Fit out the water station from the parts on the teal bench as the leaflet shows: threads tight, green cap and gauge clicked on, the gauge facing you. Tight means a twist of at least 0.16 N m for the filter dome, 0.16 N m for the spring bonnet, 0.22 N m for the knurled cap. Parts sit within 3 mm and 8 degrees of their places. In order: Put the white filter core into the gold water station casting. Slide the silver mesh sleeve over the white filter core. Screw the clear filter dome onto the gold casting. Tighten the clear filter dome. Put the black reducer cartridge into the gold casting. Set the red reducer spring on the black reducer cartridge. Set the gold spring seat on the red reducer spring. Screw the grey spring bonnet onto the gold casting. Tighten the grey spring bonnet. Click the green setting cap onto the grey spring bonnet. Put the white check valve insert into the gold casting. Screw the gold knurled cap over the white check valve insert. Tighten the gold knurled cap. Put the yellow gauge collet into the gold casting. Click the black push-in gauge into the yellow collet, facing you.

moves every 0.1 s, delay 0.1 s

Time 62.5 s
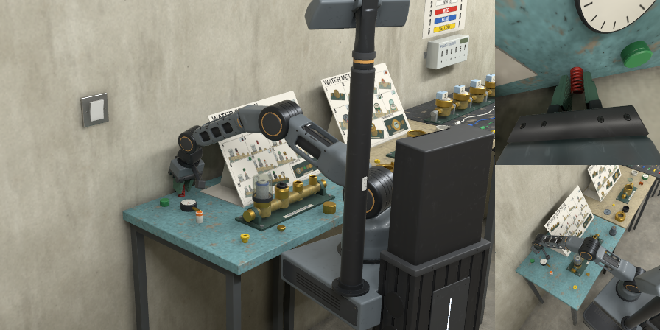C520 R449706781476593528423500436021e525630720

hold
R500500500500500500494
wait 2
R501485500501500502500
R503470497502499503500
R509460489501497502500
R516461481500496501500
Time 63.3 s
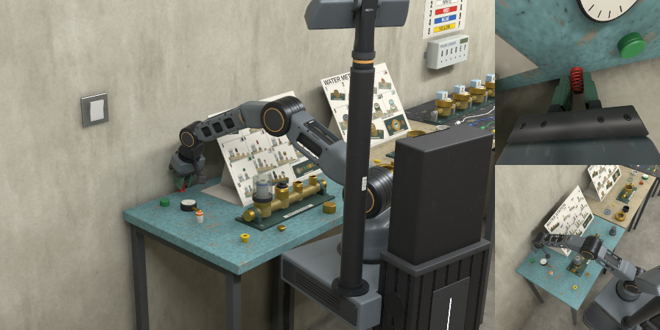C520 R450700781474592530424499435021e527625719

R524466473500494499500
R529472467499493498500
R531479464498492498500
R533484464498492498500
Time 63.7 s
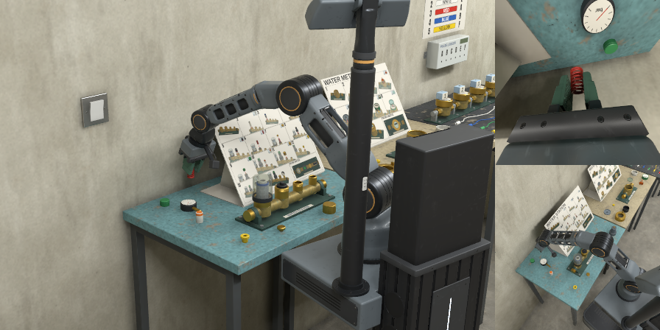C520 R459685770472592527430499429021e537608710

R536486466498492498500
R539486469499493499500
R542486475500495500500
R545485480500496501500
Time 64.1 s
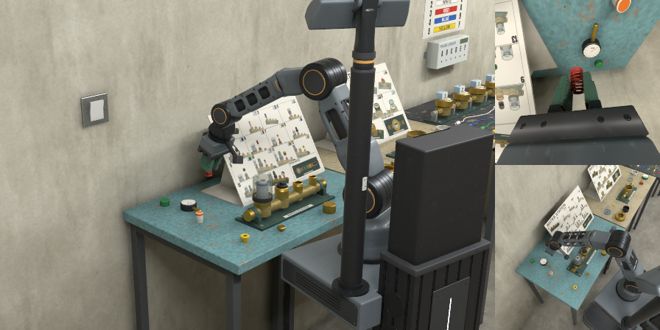C520 R475678755470593522438499421021e552595699

R547485487501498501500
R548485494502500502500
R549486501503502503500
R551487505504504503500
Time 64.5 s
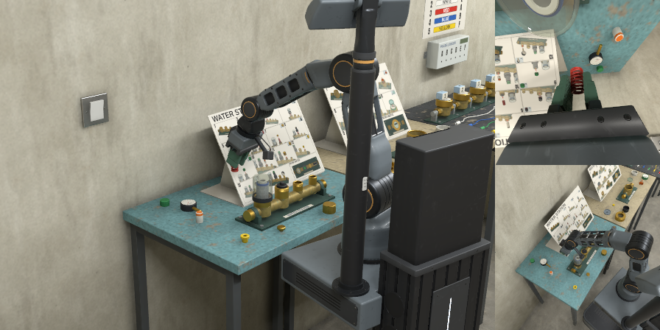C520 R495671749467591523441499419021e570588688

R551492508504506502500
R549499509503507501500
R543512508500507498500
R535523505497506496500
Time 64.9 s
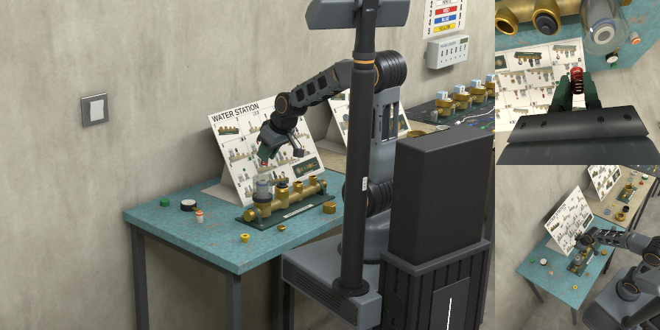C520 R517668751465588531435501424021e583587677

R520525503495504495500
R509520501495502496500
R503513501497501497500
R501507500498500499500
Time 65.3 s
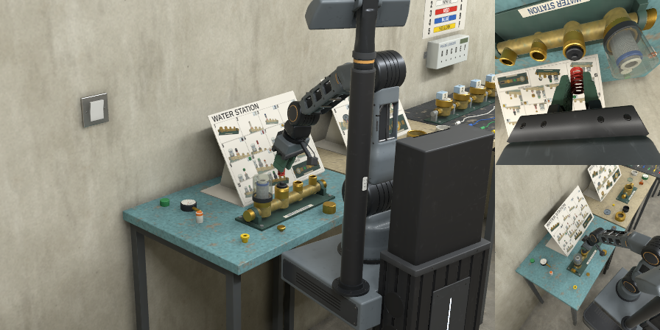C520 R527678753472592527430500428021e581587679

R500503500499500500500
hold
hold
hold
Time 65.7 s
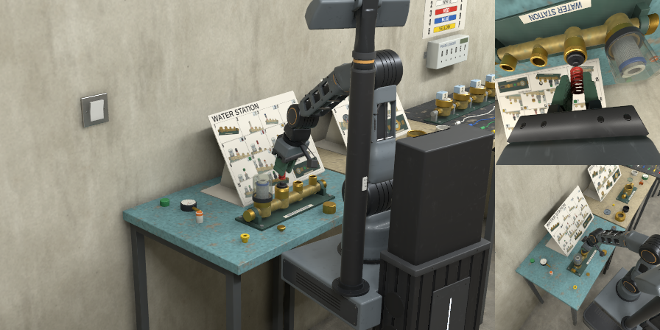C520 R527680753473593526430500428021e580587680

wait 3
R500503500
R501507499
R501509499
R501509500
R500508500
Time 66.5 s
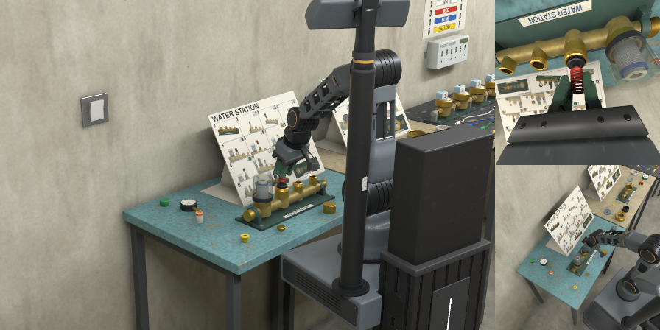C520 R528682752473593526430500428021e579587682

R500507500
hold
hold
hold
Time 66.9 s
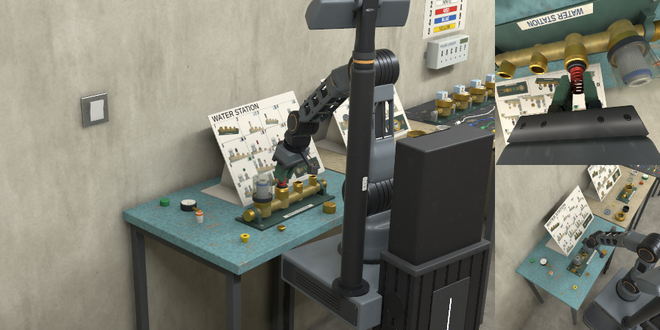C520 R528684752473593526430500428021e578587683

hold
hold
R500500500
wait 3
R500500500500500500513
hold
hold
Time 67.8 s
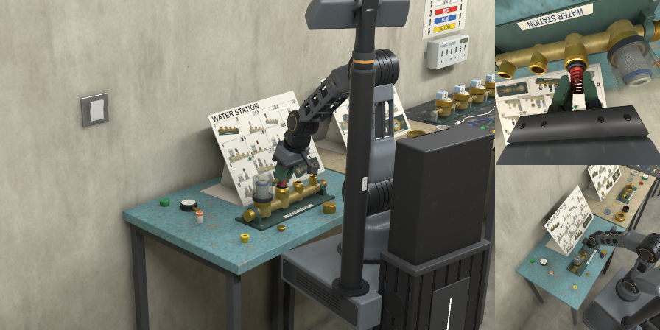C520 R528684752473593526430500428021e578587683

hold
hold
hold
R500497500
R500490500
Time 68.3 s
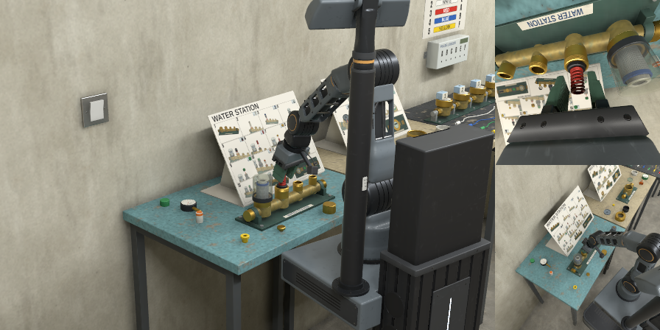C520 R528684752473593526430500428034e578587683

R502484497499501500500
R506484489497503499500
R509491481494504498507
R509504474491504497500
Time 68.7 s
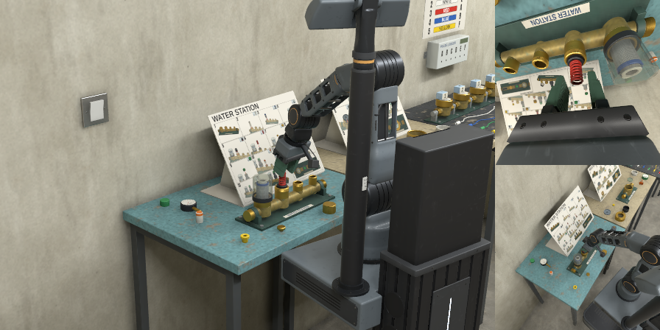C520 R529679750474593525429499430034e582587678

R507516470489502495500
R505521468489500493500
R501524464489500493500
R493526460489499493500
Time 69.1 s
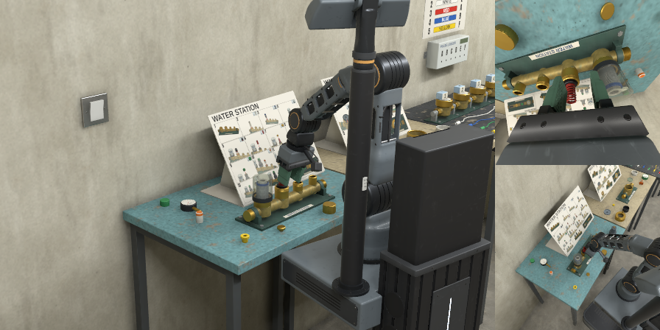C520 R532684738482598511426494433041e583587676

R488528460492499493500
R487531466495499493500
R490530476498499493500
R493526487500499494500
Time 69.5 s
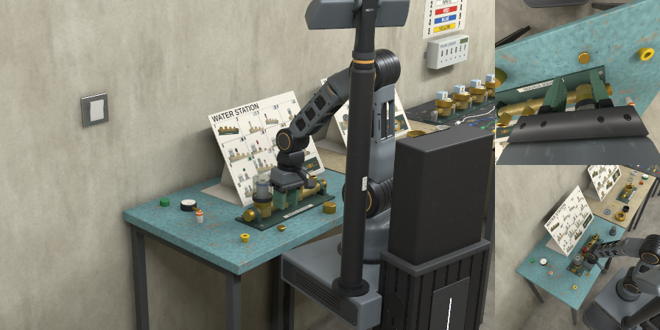C520 R528696721493600499426494433041e578587682

R497520495501499496500
R500512499
R500506500500499499500
hold
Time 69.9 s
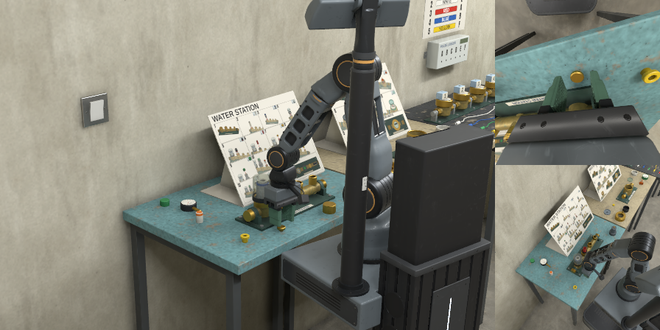C520 R526705717500600500427500432041e569588687

hold
R500500500
hold
hold
R500506501
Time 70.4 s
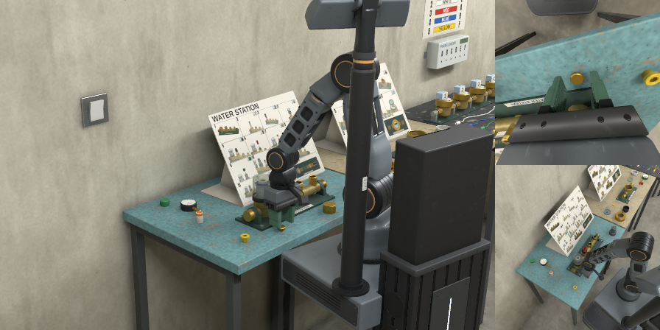C520 R526706717500600500427500432041e568588688

R500512502500500500477
R500511502
R500507501
R500504500
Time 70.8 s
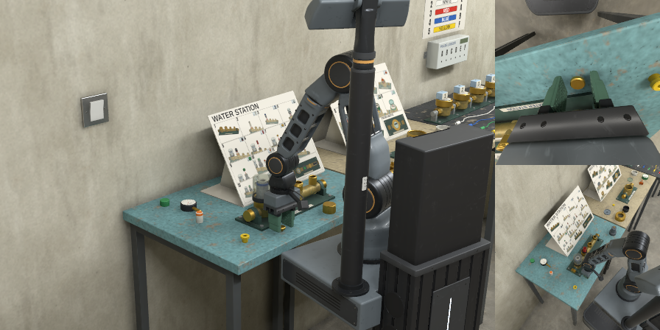C520 R526710718500600500427500432039e565589690

hold
hold
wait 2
R500499500500500500492
hold
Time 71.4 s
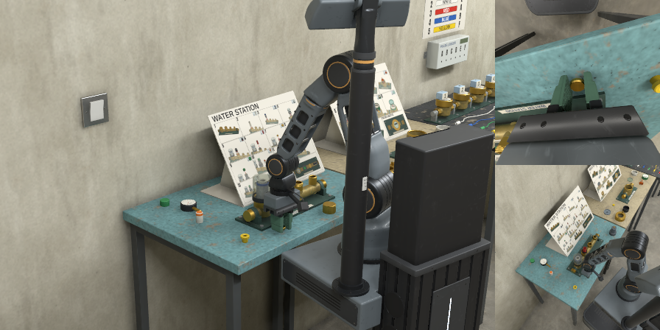C520 R526711718500600500427500432023e564590691

R500500500
hold
R500498500
R501484501
R502469502
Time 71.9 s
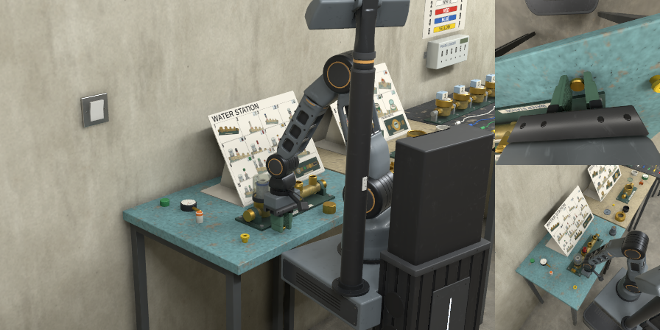C520 R526710718500600500427500432023e564590691

R506459507
R510455515500500500504
R517460525500499500500
R520465534
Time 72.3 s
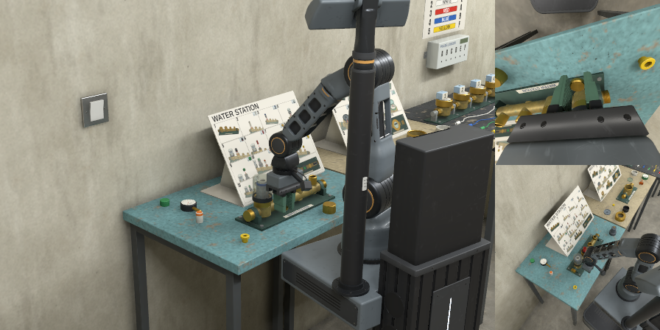C520 R529694721500600500427500432023e578587682

R514470540500498499500
R504473543
R492476543500498499500
R484479540
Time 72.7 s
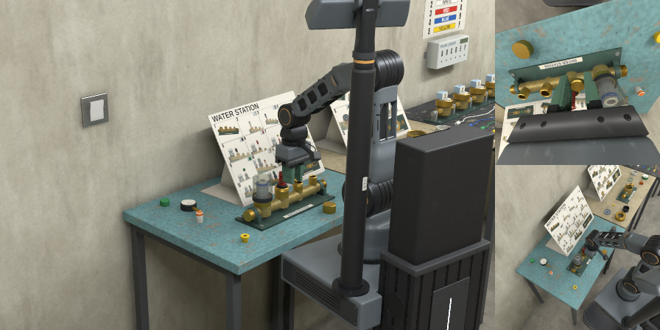C520 R534679738500600500429500430023e580587681

R484489531501499500500
R489499520
R494504509
R498506503
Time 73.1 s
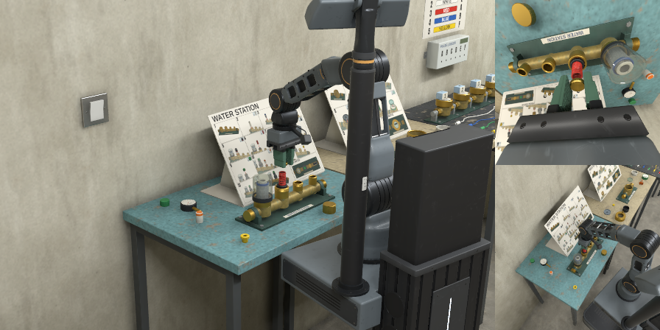C520 R528674751500600500430500428023e573588689

hold
hold
R500500500
hold
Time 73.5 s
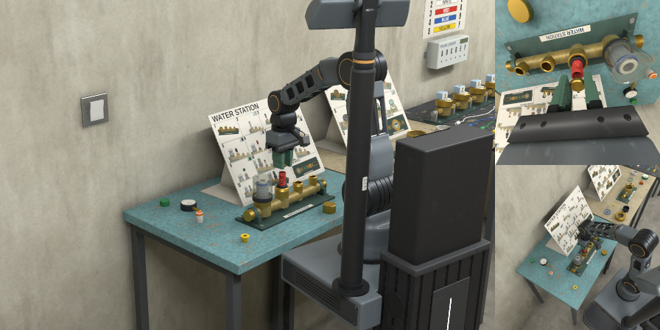C520 R528676752500600500430500429023e572588691

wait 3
R500503500
R501506499
R501508499
R501509500
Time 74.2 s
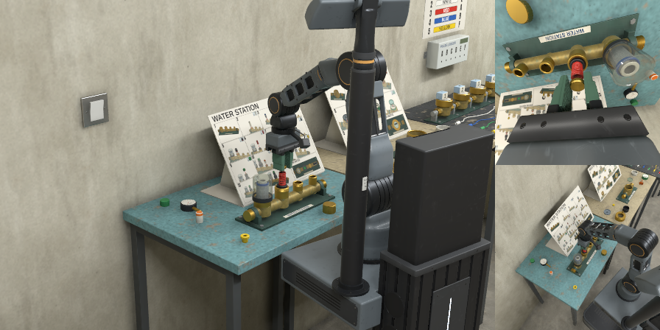C520 R528678752500600500430500429023e572588691

R500508500
R500506500
hold
hold
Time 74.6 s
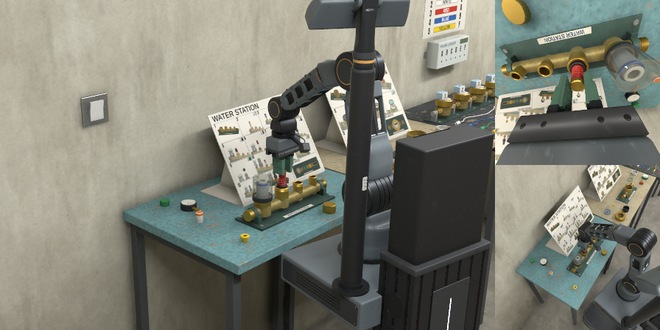C520 R528680752500600500430500429023e571589692

hold
hold
hold
R500500500
hold
hold
hold
R500500500500500500512
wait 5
